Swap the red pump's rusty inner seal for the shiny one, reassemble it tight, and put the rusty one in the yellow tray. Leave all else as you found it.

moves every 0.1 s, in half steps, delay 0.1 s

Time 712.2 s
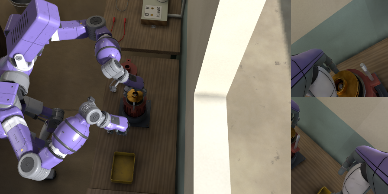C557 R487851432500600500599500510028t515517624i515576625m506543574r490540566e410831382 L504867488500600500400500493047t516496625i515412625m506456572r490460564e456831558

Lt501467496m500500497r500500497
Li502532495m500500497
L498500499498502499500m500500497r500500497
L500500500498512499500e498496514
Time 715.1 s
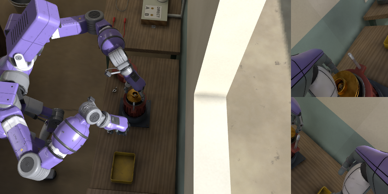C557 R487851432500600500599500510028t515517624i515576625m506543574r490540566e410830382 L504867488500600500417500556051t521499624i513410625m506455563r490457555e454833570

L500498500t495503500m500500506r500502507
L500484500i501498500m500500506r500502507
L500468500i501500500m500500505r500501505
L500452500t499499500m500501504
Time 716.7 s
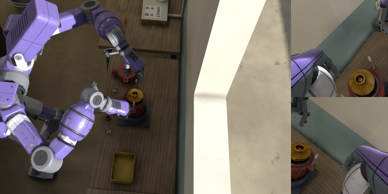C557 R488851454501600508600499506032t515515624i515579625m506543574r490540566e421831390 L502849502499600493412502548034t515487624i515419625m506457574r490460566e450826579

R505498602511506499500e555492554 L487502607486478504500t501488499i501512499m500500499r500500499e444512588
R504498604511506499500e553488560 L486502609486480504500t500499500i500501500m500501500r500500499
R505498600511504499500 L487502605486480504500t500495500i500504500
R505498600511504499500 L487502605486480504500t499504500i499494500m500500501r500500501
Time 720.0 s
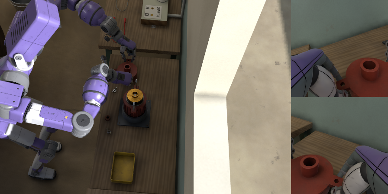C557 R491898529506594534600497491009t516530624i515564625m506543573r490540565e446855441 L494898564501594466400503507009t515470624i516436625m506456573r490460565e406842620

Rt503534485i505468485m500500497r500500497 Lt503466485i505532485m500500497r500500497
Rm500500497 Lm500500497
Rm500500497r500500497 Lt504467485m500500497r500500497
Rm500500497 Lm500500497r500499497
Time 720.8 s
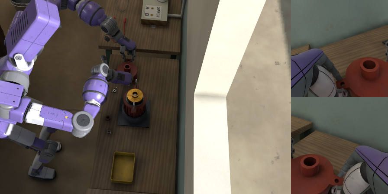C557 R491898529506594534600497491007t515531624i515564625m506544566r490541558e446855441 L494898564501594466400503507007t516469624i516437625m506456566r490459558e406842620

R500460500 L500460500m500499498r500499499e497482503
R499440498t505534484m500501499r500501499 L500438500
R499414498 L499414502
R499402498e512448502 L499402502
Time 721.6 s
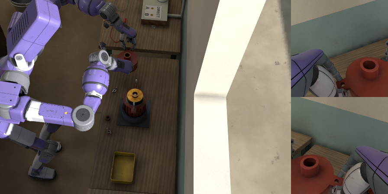C557 R491871529506594534600497491008t515532624i515564625m506544563r490542556e449841441 L494871564501594466400503507008t515469624i516437625m506455563r490457556e405835620

R500398492e503442505 L500398494
R501400484e499446496 L500400485
R505408464e496452480 L506406466
R509420444e492462464 L508420446
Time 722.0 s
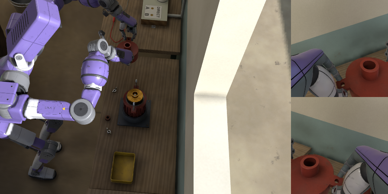C557 R492850528506594534600497491008t515532624i515564625m506544563r490542556e450829442 L495850562501594466400503507008t515469624i516437625m506455563r490457556e410832618

R512446424e489480447 L512448426
R515472410e484496428 L513472414
R517488403e481508425 L516488407
R517490401e476508426 L517490403
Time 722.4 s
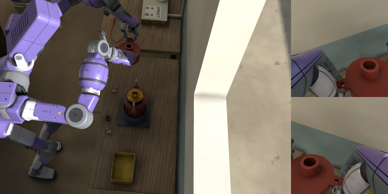C557 R494839513506594534600497491008t515532624i515564625m506544563r490542556e448825431 L497839548500594466400503507008t515469624i516437625m506455563r490457556e423829611

R516496405e473510429 L516496407
R514498406e470510433 L515496408498498499500
R514494404e468514434 L516496407
R514496404e466512440 L513498408
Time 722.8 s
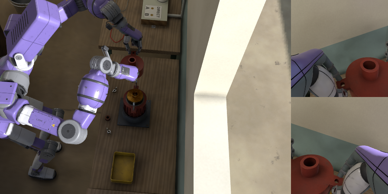C557 R498839492506594534600497491008t515532624i515564625m506544563r490542556e442828415 L501839527500594466400503506008t515469624i516437625m506455563r490457556e436827600

R515512408e466518446 L512512412
R514526421e465522450 L513524422
R506548452e473528465 L508548454
R501554482e483530480 L503556484
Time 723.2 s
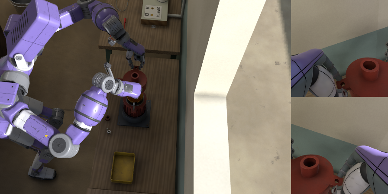C557 R502843473506594534600497491008t515532624i515564625m506544563r490542556e434832403 L505842507501594466400503506008t515469624i516437625m506455563r490457556e446827587

R498548499e492524491 L499548502
R498530501e497516497 L498532506
R498510499e497506497 L497512503
L498500501
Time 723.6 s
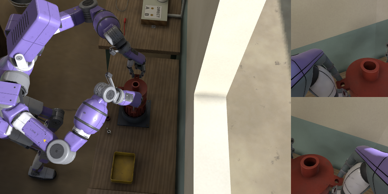C557 R502853471506594534600497491008t515532624i515564625m506544563r490542556e432838400 L505853505501594466400503506008t515469624i516437625m506455563r490457556e446832587

hold
hold
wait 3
R496494499 L497492503
hold
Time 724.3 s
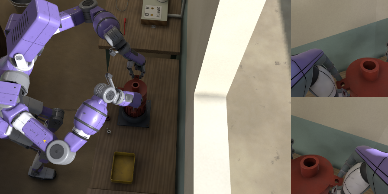C557 R502854471506594534600497491008t515532624i515564625m506544563r490542556e432838400 L505854505501594466400503506008t515469624i516437625m506455563r490457556e446832588

hold
hold
L498496501
R499496498499498502500 L498498501499500502500
R499498498 L498500501
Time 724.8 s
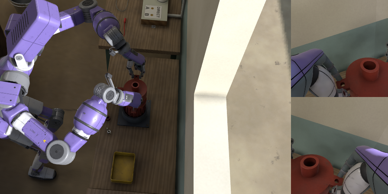C557 R502854471506594534600497491008t515532624i515564625m506544563r490542556e432838400 L505854505501594466400503506008t515469624i516437625m506455563r490457556e446832588

R498502499 L498502501
R498504499 L498504501
R496506499 L498506501
R496506499 L498506501
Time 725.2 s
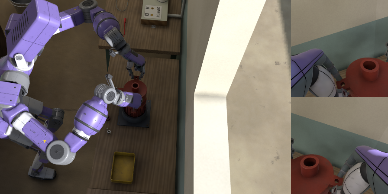C557 R502855471505594534600498492008t515532624i515564625m506544563r490542556e432838400 L505856505500594465400502506008t515469624i516437625m506455563r490457556e445833588

R498506499 L498506501
R499504498 L499504502
R499504498 L499504502
R498506499 L498506501
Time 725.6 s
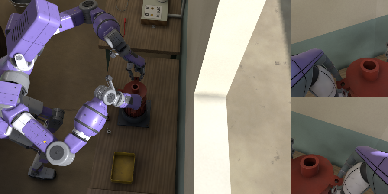C557 R502858471505594534600498492008t515532624i515564625m506544563r490542556e431840400 L505858505500594465400502506008t515469624i516437625m506455563r490457556e445834588

R498506499 L498506501
R498506499 L498506501
R499506498 L498506501
R499506498 L498504501
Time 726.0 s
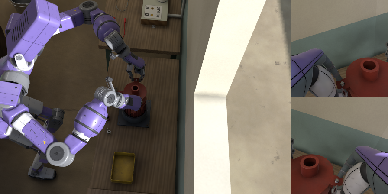C557 R502861471505594534600498492008t515532624i515564625m506544563r490542556e431841400 L505861505500594465400502506008t515469624i516437625m506455563r490457556e445836588

R498504499 L499504502
R498504499 L499504502
R498504499 L499506502
R499502498 L498504501t506467485i506532484r500499500
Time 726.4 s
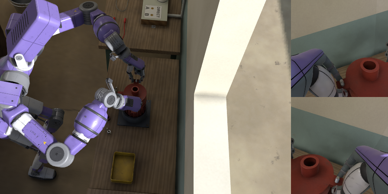C557 R502863471505594534600498492008t515532624i515564625m506544563r490542556e430842399 L505863505500594465400502506008t515469624i516437625m506455563r490457556e445837589

R498502499 Le499494502
hold
R498500499t505533485i507467484r500501500
hold
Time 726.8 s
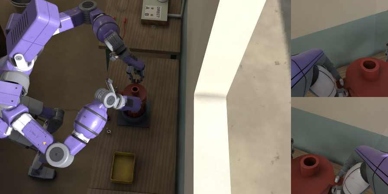C557 R502863471505594534600498492007t515532624i515564625m506544563r490543556e430843399 L505863505500594465400502506008t516469624i515437625m506455563r490456556e445836589

R498504499t502517494i503482494 L500504500t502482494i503517494
Rt499500500i500500501r500499500 Lt499500500i500500501
Rt500499500i500501500 Lt500501500i500499500
R500502500t500498500i500501500 Lt500501500i500499500
Rt500498500i500501499 Lt500502499i500499499
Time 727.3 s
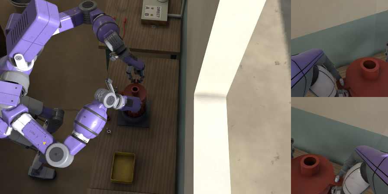C557 R502863471505594534600497492010t515530624i515567626m506544563r490542556e430843399 L505863505500594465400502506011t516471624i515435625m506455563r490456556e445836589

Rt500497500i500502500 Lt500502500i500498500
Rt500493500i500505500m500499504r500499504 Lt500506500i500494500m500501504r500502504
Rt500494500m500500506r500499505 Lt499505500m500502507r500503506
R500490500i500502500m500500506r500499505 L500490500t499503500i500497500m500502507r500503507
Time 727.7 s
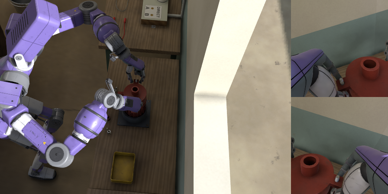C557 R502863471505594534600498492017t515525624i515570625m506544565r490541558e430843399 L505863505500594465400502506017t516475624i515431625m506456565r490458558e445837589

R500474500t500499500i500499500m500500506r500499506 L500472500i500501500m500500506r500501505
R492454498m500499505r500499505 L493452504i500501500m500499504r500500504
R480440492498498499500e498464493 L482438511502502499500m500500502
R471444487494492498500m500500502 L473444519507510498500m500500502
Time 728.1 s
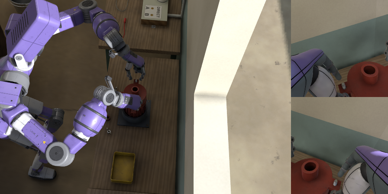C557 R501856470505594534600498492019t515523624i515571625m506543572r490540565e431840400 L503856506500594465400502506019t515477624i515430625m506457573r490460565e445834589

R465466483486480498500r500500501 L468468522514522496500
R460488482480470496500 L463490524519530493500
R452498479478468496500 L456498527521532492500
R448502478478470496500m500500501 L451500529519530491500
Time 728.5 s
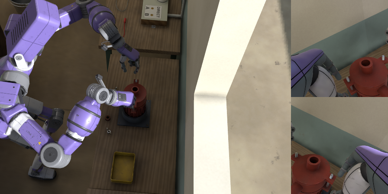C557 R493850466503597524599495509019t515523624i515571625m506543574r490540566e428835396 L496850511499597476403505523018t515477624i515430625m506457574r490459566e442830593

R449504476479468494500 L451504529519532491500
R452510479481468494500 L456512528521532492500e475494528
R458522481480470496500 L463522524521532492500e475496528
R463544485482474497500 L466542521516526494500
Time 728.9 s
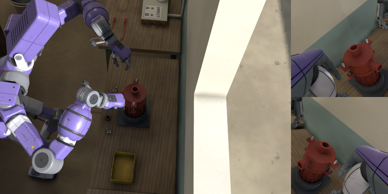C557 R482852461504600509594493532019t515523624i515571625m506543574r490540566e421835390 L486852518503600491411506546018t515477624i515430625m506457574r490459566e437829599

R467570486488484498500 L469568520509516497500
R472590487494492500500e459528475 L476590518504508499500
R484602491e464532481 L484602512502504501500
R491608495e472540489 L492610506
